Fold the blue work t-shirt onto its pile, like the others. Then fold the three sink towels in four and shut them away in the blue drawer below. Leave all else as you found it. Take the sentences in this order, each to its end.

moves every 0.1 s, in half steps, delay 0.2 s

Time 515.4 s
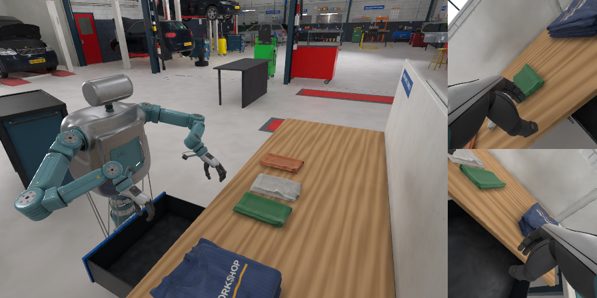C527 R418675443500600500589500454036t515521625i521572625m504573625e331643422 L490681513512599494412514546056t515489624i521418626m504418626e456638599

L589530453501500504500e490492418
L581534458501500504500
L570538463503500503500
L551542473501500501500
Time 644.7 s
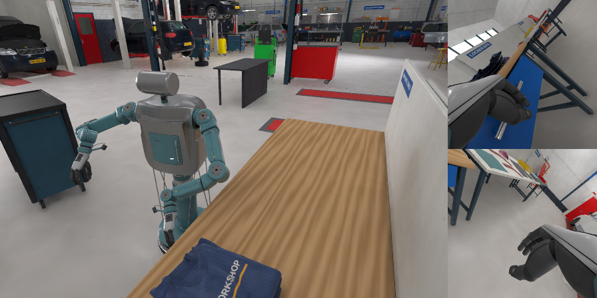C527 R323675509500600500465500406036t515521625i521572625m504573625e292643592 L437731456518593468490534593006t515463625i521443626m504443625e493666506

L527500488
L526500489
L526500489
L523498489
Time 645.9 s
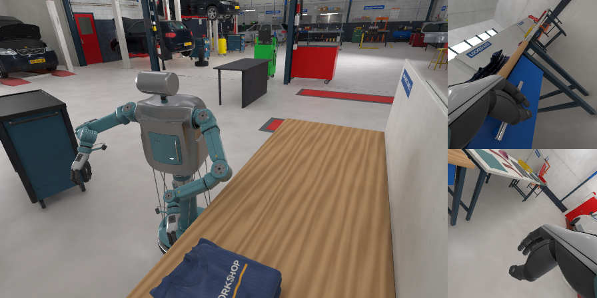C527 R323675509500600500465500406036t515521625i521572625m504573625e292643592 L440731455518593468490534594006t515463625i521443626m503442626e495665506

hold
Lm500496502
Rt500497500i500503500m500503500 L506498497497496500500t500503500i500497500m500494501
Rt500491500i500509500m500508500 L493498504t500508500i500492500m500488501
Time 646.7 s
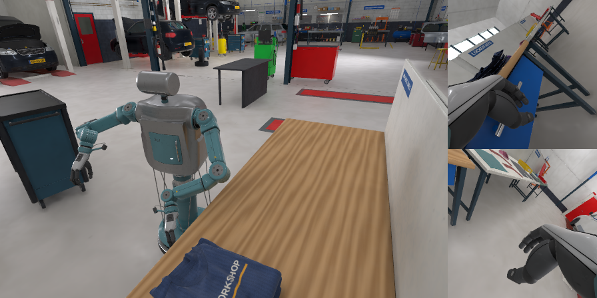C527 R323675509500600500465500406061t515509625i521585625m504585625e292643592 L435731458518593468487535593033t515475625i521431626m503423626e491667507

Rt500484498i500514499m500516500 L459476526503500503500t500519500i500482500m500489500
Ri500509499 L463462522504502504500t500519500i500482500m500486500
L467448521507502504500t500518499i500485500m500483500
L471438519507502504500t500514498i500489499m500486500
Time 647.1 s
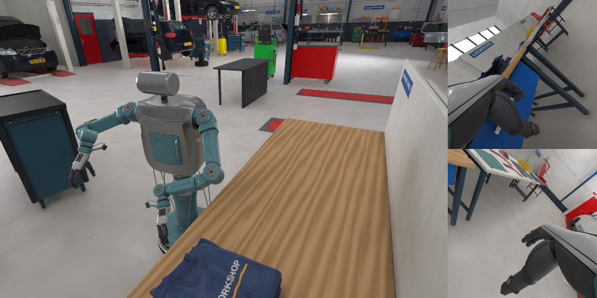C527 R323675509500600500465500406096t515490623i521605625m504605625e292643592 L426725463517594469486533593076t515498625i521408626m504407625e485668506

L476432515506502503500i500492498
L480430514506502503500e496476482
L481432512507502504500e496474482
L486436511506502506500e497478483
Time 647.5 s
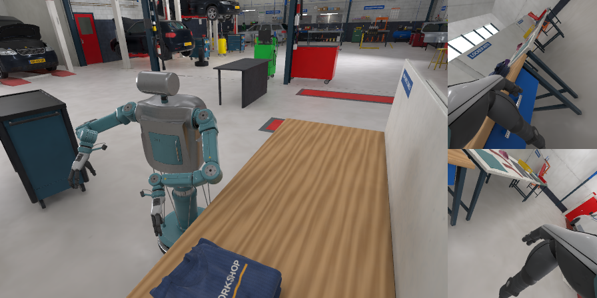C527 R323675509500600500465500406096t515488623i521604625m504607625e292643592 L420711467514595474487528595096t515512623i521396625m504394625e484664503

L487438510506502506500
L489438508507502504500
L490434507507504504500
L490434510504504504500
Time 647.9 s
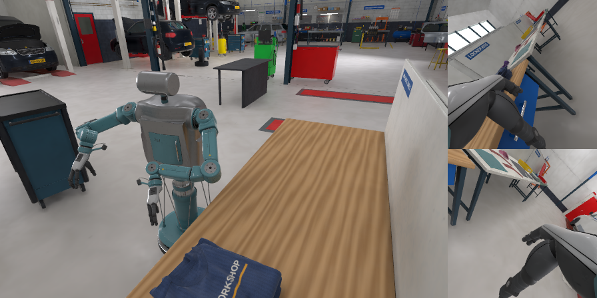C527 R323675509500600500465500406096t515488623i521604625m504607625e292643592 L417698470509597478487523596096t515512623i521397625m504394625e483660500

L491434508504502504500e492468480
L493434507507502504500e494438467
L494434506507502504500e499418462
L497438503506502503500e501422469
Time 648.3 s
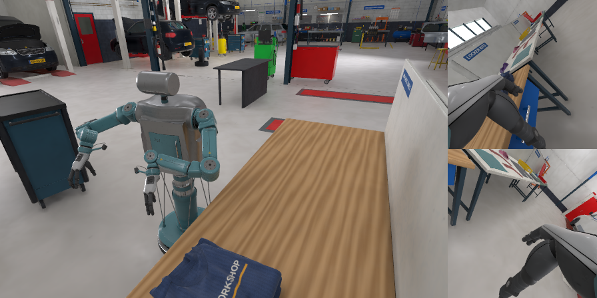C527 R323675509500600500465500406096t515488623i521604625m504607625e292643592 L415684472505598482489519598096t515512623i521397625m504394625e482652495

L499444504504502504500e502438479
L500456503504502504500e503456486
L500468500e503470492
L500482500
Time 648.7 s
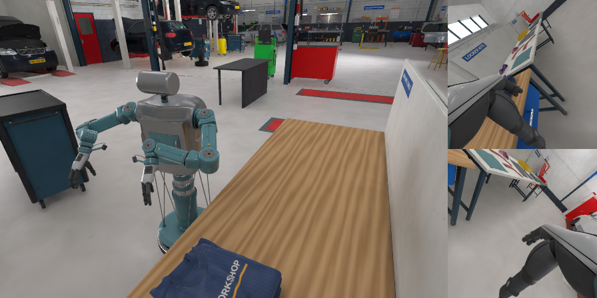C527 R323675509500600500465500406096t515488623i521604625m504607625e292643592 L415672473502599485490516598096t515512623i521397625m504394625e482639490

hold
hold
hold
hold
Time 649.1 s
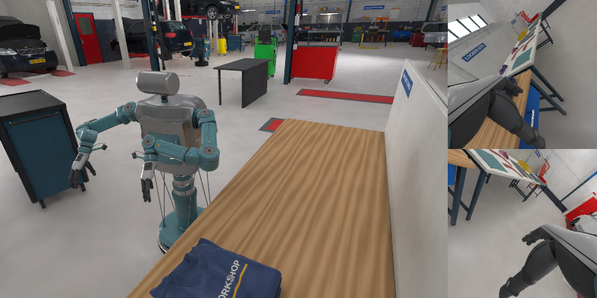C527 R323675509500600500465500406096t515488623i521604625m504607625e292643592 L415670473502599485490515598096t515512623i521397625m504394625e482637490

hold
hold
hold
hold
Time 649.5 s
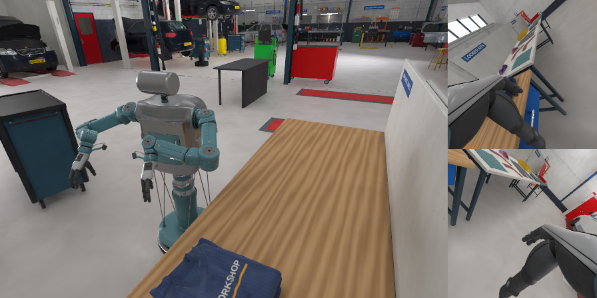C527 R323675509500600500465500406096t515488623i521604625m504607625e292643592 L415670473502599485490515598096t515512623i521397625m504394625e482637490

hold
hold
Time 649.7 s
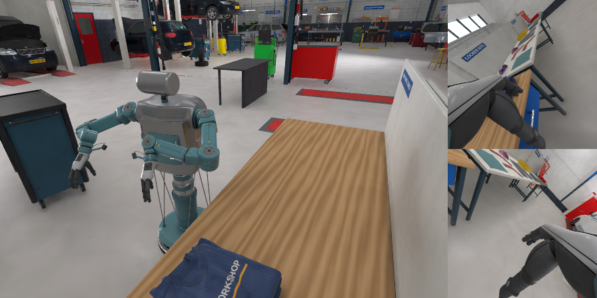C527 R323675509500600500465500406096t515488623i521604625m504607625e292643592 L415670473502599485490515598096t515512623i521397625m504394625e482637490

hold
hold
hold
hold
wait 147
done
